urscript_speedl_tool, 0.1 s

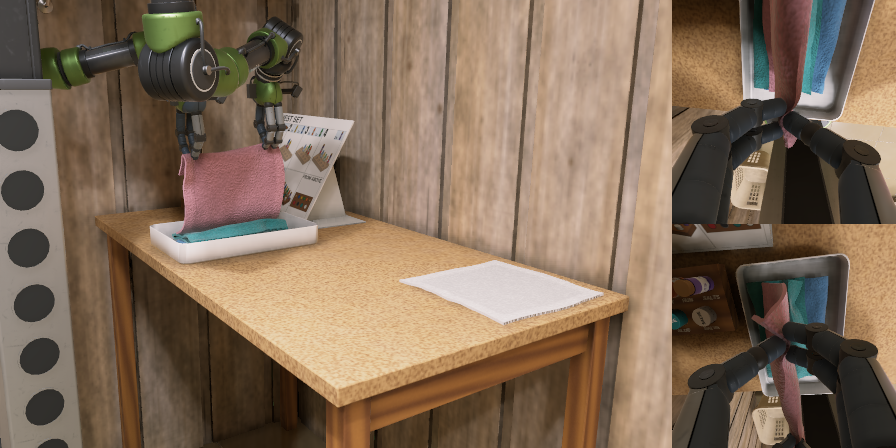R -153 144 1447, 1 100 4, 55 3 -83, 0, tips 0 -7 142, 12 7 144, -12 7 144. L -302 156 1349, 0 100 7, 55 6 -83, 0, tips 0 8 142, 12 -6 144, -12 -7 144. Base. Camera 1167, 0 22 97, 100 -1 0

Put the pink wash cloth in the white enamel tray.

speedl(in_tool([-0.007, 0.063, 0.073, 0.00, 0.00, 0.00]), a=5) # right
rq_move(255) # right
set_thumb([0.000, 0.000, 0.000]) # right
set_index([0.000, 0.000, 0.000]) # right
set_middle([0.000, 0.000, 0.000]) # right
speedl(in_tool([-0.003, 0.070, 0.072, -0.13, 0.03, -0.02]), a=5) # left
rq_move(255) # left
set_thumb([0.000, 0.000, 0.000]) # left
set_index([0.000, 0.000, 0.000]) # left
set_middle([0.000, 0.000, 0.000]) # left
set_base([0.000, 0.000, 0.00])
